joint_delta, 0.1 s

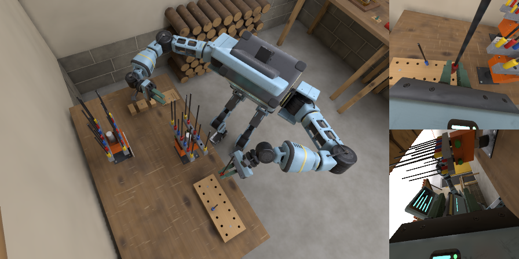R joints 121 75 -95 87 1 82 -9, 493 -321 938, -7 100 0, 0 0 -100, 44. L joints 147 53 -103 115 -114 44 47, 624 158 956, 71 -42 -57, -51 -86 0, 14. Torso joints 265. Base. Camera 948 181 1876, -40 -25 -88, -63 78 7

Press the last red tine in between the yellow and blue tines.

R501500500500500500501500 L538466510550490551580486 B500500500
